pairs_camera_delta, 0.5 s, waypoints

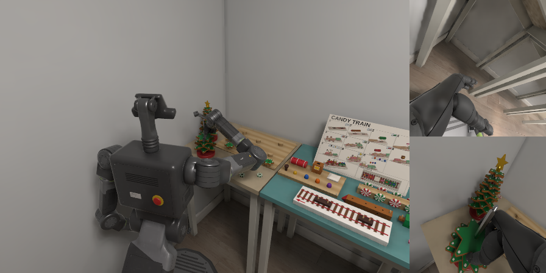R 3 -1 1415, -28 81 52, 19 -48 85, 46, tips 14 5 124, 15 87 125, 7 45 63, -10 43 56, -22 42 51. L -120 589 1372, 86 39 -33, -41 15 -90, 96, tips 15 12 123, 21 -106 124, 4 -106 125, -13 -107 122, -28 -104 102. Base. Camera 1670, -6 -87 -49

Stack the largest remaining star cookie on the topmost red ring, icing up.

R: position x=+0 y=-2 z=-1 grip=+3 thumb thumb_x=+0 thumb_y=-2 thumb_z=+0 index index_x=+0 index_y=+3 index_z=+0 middle middle_x=+0 middle_y=+0 middle_z=+0 ring ring_x=+0 ring_y=+0 ring_z=+0 little little_x=+0 little_y=+0 little_z=+0 | L: position x=+0 y=+0 z=+0 | base forward=+0 left=+0 turn_left=+0.0
